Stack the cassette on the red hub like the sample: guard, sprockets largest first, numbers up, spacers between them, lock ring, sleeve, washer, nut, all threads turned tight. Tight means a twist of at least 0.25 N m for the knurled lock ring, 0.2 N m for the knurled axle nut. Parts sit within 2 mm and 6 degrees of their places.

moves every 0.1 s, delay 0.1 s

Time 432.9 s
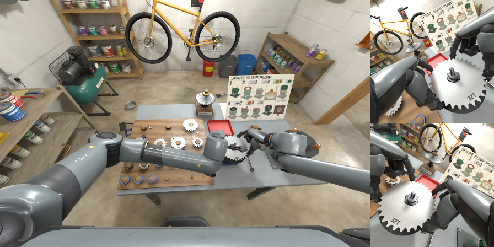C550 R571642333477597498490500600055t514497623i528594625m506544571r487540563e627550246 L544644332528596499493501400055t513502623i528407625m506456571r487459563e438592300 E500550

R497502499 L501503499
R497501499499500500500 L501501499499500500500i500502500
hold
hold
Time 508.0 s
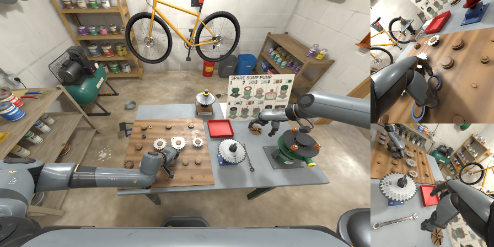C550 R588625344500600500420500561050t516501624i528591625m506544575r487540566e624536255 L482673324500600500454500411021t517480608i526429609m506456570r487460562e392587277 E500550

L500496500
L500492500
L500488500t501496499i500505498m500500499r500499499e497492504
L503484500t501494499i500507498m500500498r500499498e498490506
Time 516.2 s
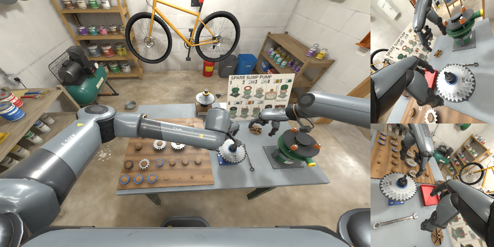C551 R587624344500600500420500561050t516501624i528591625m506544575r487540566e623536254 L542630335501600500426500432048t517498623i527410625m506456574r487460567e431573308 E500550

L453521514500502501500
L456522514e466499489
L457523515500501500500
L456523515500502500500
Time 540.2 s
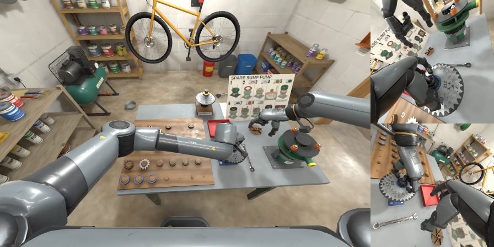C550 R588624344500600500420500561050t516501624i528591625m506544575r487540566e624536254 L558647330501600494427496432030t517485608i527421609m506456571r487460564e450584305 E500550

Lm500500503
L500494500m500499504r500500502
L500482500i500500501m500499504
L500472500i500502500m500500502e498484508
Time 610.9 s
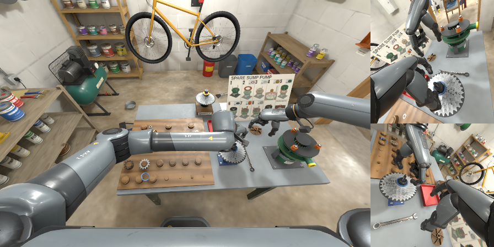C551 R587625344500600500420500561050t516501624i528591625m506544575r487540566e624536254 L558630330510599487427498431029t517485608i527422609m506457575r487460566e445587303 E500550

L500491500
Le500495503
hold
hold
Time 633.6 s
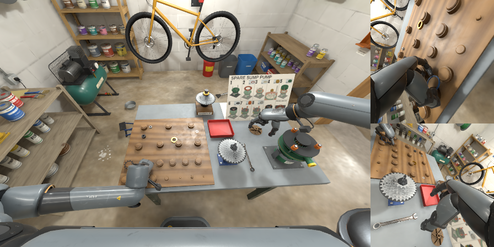C551 R588624344500600500420500561050t516501624i528591625m506544575r487540566e624536254 L448670305463591483482475405021t518480608i526429609m506456568r487459560e382585261 E500550

hold
hold
L500489500
L502477500
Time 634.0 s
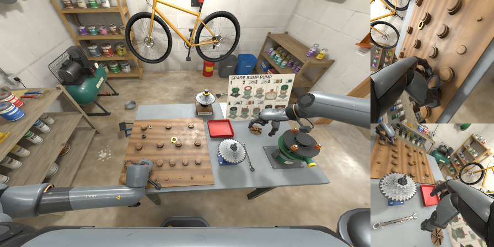C551 R588624344500600500420500561050t516501624i528591625m506544575r487540566e624536254 L448668305463591483482475405021t517480608i526429609m506456568r487459560e382584260 E500550

L509474502501501499500
L518475504501503498500
L531477507501505496500e509504516
L542480509501506495500e516511522
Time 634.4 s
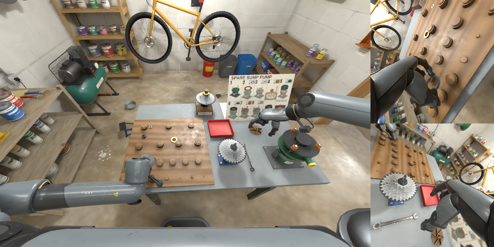C550 R588624344500600500420500561050t516501624i528591625m506544575r487540566e624536255 L457657307466593486477477405021t517480608i526429609m506456568r487459560e383583264 E500550

L547482510502507495500e521516523
L548482511502507494500e523516523
L547482511502507494500e524514523
L547482510502508494500e526512523
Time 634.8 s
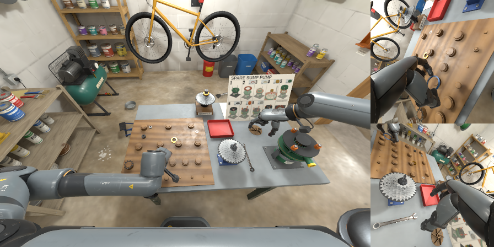C551 R587625344500600500420500561050t516501624i528591625m506544575r487540566e624536254 L477649311473596492466482408021t517480608i526429609m506456568r487459560e393590274 E500550

L547482510502507494500e527510523
L547481511502507494500e529509523
L547482511502507494500e529507521
L547482510502507493500e530505520
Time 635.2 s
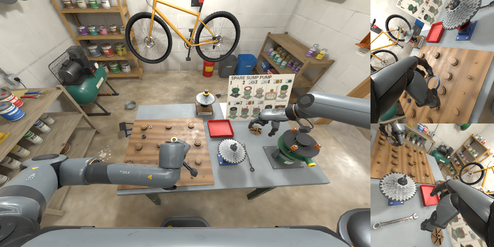C551 R587625344500600500420500561050t516501624i528591625m506544575r487540566e624536254 L498642316480598497454488412021t517480608i526429609m506456568r487459560e406594284 E500550

L548481510503508493500e531502520
L547481510503508493500e532501519
L547482511502507494500t500497499i500504499e532499517
L548483511502507493500i500505499m500500499e533498516
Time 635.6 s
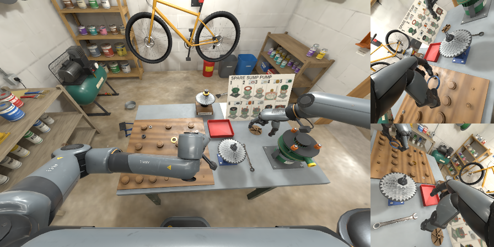C551 R588624344500600500420500561050t516501624i528591625m506544575r487540566e624536254 L520633321489599502444496417021t517480608i526429609m506456568r487459560e421595293 E500550

L548486511503508493500t500496499m500500498r500500499
L548489511503508493500i500506498r500499498
L549493511503509492500m500499498
L547497511503509492500m500499498r500499498
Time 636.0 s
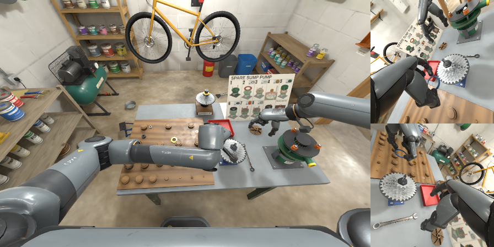C551 R587624344500600500420500561050t516501624i528591625m506544575r487540566e624536254 L542629326500600507434505425021t517480608i526429609m506456566r487458559e435593298 E500550

L542501510503508492500t500495499m500499498r500499498
L534505508502507493500e519498502
L522512505
L511518503501502498500
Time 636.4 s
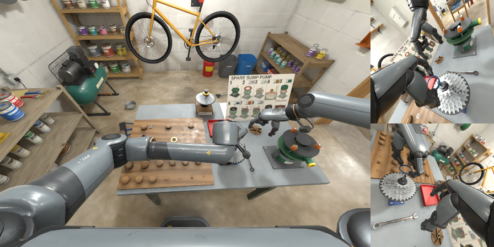C551 R587625344500600500420500561050t516501624i528591625m506544575r487540566e624536254 L557631329509599509428512432021t517480608i526429609m506455564r486457557e445593299 E500550

L503522501
L499520501t501496499i500505498
L499512500t501498499i500504498m500501501r500501501
Li500503499m500501502r500501502
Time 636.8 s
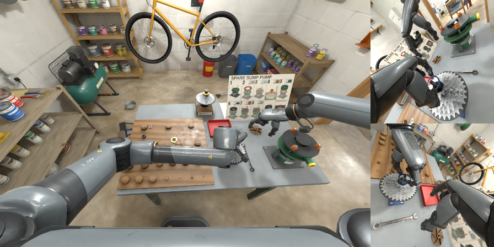C551 R588625344500600500420500561050t516501624i528591625m506544575r487540566e624536254 L558638330510599509427513433021t517480608i526429609m506455564r486457557e446596297 E500550

Lt500498499m500501503r500501503
Lm500500503
L499501500500500499500
L498504499500500498500
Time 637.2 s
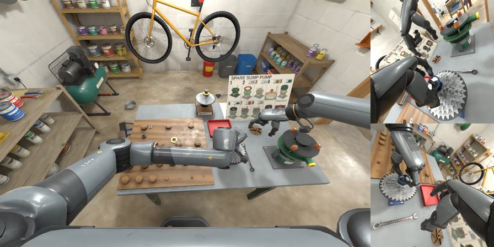C551 R587625344500600500420500561050t516501624i528591625m506544575r487540566e624536254 L558639330510599509427514433021t517480608i526429609m506456568r487458560e445596297 E500550

L497506498500500498500
L498506498
L499505499m500500501r500501501
L500503500
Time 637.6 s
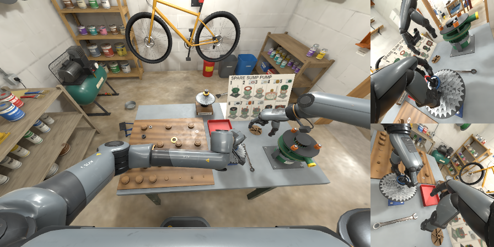C551 R588625344500600500420500561050t516501624i528591625m506544575r487540566e624536254 L558641329512599509428515433021t517480608i526429609m506456568r487458560e444598295 E500550

hold
L501501501
L502501502499500500500
L501501501498500501500
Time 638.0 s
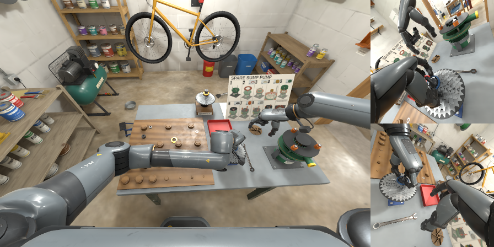C551 R587625344500600500420500561050t516501624i528591625m506544575r487540566e624536254 L558642329512599508428514432021t517480608i526429609m506456569r487459561e445598295 E500550

L501500501498500502500
L501501501497500503500
L501501501496500504500
L500502500496500505500
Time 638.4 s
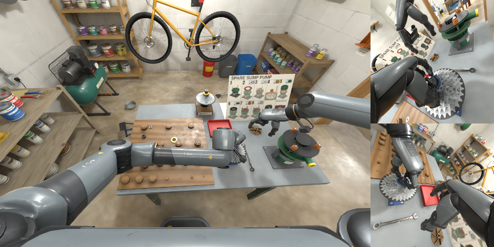C551 R588625344500600500420500561050t516501624i528591625m506544575r487540566e624536254 L558642329508600504427508432021t517480608i526429609m506456569r487459561e447596297 E500550

L500502500496500505500
L500501500497500503500
L500500500498500502500
hold
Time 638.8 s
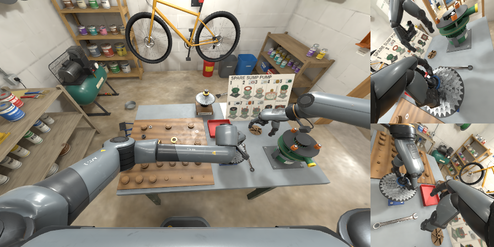C551 R587625344500600500420500561050t516501624i528591625m506544575r487540566e624536254 L558643329502600499427501432021t517480608i526429609m506456569r487459561e449594298 E500550

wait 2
Lt500499500i500501500
Lt500501500i500499500
Lt500502500i500498500
Lt500503500i500497500
Lt500506502i501493501m500500503r500500502
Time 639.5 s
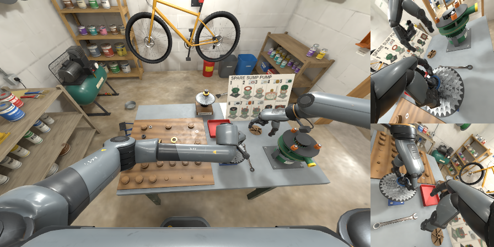C551 R587625344500600500420500561050t516501624i528591625m506544575r487540566e624536254 L558643329502600499427501432023t517481608i526428609m506456569r487459561e449594298 E500550

Lt500507503i500492503m500500504r500501504
Lm500500504r500501505
Lm500500503
hold
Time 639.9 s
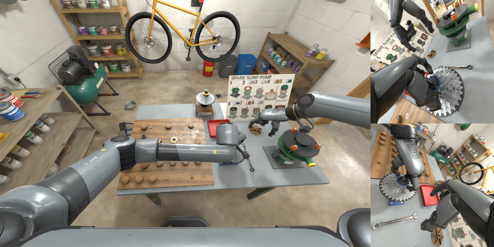C551 R587625344500600500420500561050t516501624i528591625m506544575r487540566e624536254 L558643329502600499427501432033t517488610i527420612m506456573r487460565e449594298 E500550

hold
Lm500500501r500500501
L500497499
L500487499
L499476500e498490507
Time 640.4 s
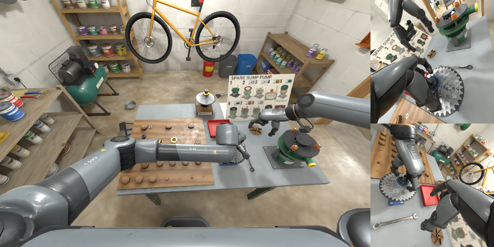C551 R587625344500600500420500561050t516501624i528591625m506544575r487540566e624536254 L558642329502600499427501432034t517488611i527420612m506456575r487460567e449594298 E500550

L497471500e496488509
L492471499e492490508
L476480498e477496503
L460492497e462501498
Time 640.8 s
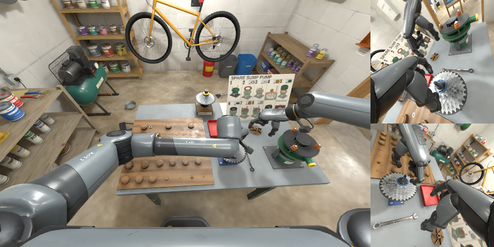C551 R587625344500600500420500561050t516501624i528591625m506544575r487540566e623536254 L555630329502600499427501432034t517488611i527420612m506456575r487460567e444590301 E500550

L450501497e453504493
L446507496e450504488
L446512496e450502484
L447514495e450499480
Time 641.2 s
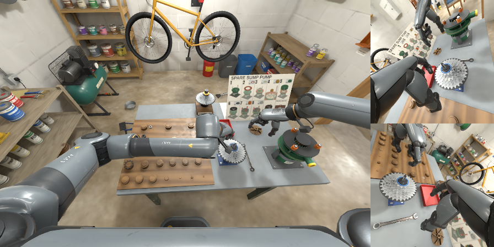C551 R588624344500600500420500561050t516501624i528591625m506544575r487540566e624536254 L534631328503600500427502432034t517488611i527420612m506456575r487460567e422591296 E500550

L448515495
L447515496500500501500
L447515496
L447515496499500501500
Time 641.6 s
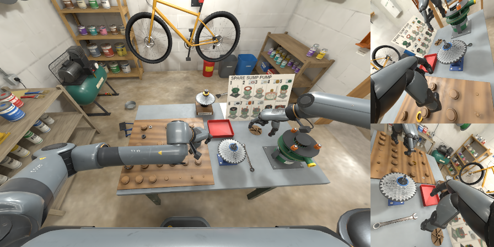C551 R587625344500600500420500561050t516501624i528591625m506544575r487540566e624536254 L510637326502600500427502432034t517488611i527420612m506456575r487460567e401589285 E500550

L448515496499500501500
L448514496e464478471
L447514496500500501500e466474470
L448514496e471472471
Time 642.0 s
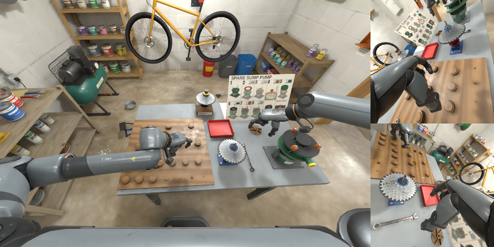C551 R587625344500600500420500561050t516501624i528591625m506544575r487540566e624536254 L488643324501600500427501432034t517488611i527420612m506456575r487460567e385580271 E500550

L448514496
L448514496
L448515496
L448515496500500501500
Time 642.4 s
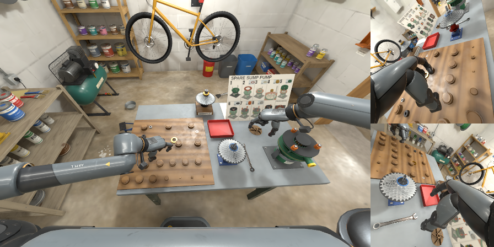C551 R588625344500600500420500561050t516501624i528591625m506544575r487540566e624536254 L464650323501600500427501432034t517488611i527420612m506456575r487460567e375567259 E500550

L448514496
L448514496
L449514496
L451513496
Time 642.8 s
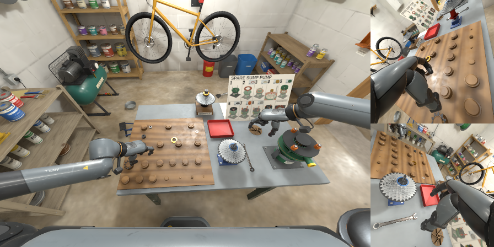C551 R587625344500600500420500561050t516501624i528591625m506544575r487540566e624536254 L442656321501600500427500432034t517488611i527420612m506456575r487460567e372556252 E500550

L459511497
L470508498
L483504499
hold
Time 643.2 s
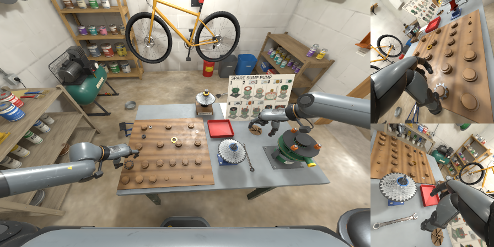C551 R588625344500600500420500561050t516501624i528591625m506544575r487540566e624536254 L426660320501600500427501432034t517488611i527420612m506456575r487460567e372550251 E500550

hold
hold
hold
hold
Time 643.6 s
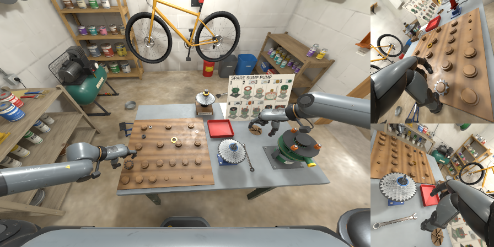C551 R587625344500600500420500561050t516501624i528591625m506544575r487540566e624536254 L425660320500600500427500432034t517488611i527420612m506456575r487460567e372550251 E500550

L500508499
L501516499
L501517500
L500514500
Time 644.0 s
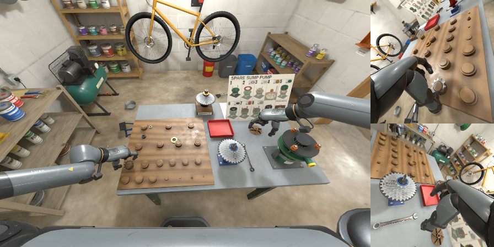C551 R587625344500600500420500561050t516501624i528591625m506544575r487540566e624536254 L425665320500600500427500432034t517488611i527420612m506456575r487460567e372555251 E500550

L499511500
L500509500
L500508500500500501500
L500507499
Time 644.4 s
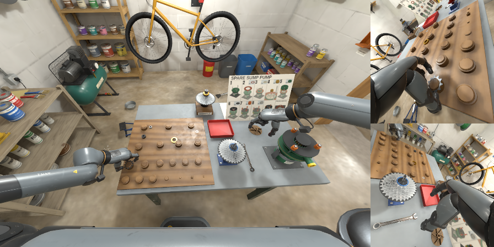C551 R588625344500600500420500561050t516501624i528591625m506544575r487540566e624536254 L425670320500600500427500432034t517488611i527420612m506456575r487460567e372559252 E500550

L500504500
hold
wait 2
Lt501495497i500505497
hold
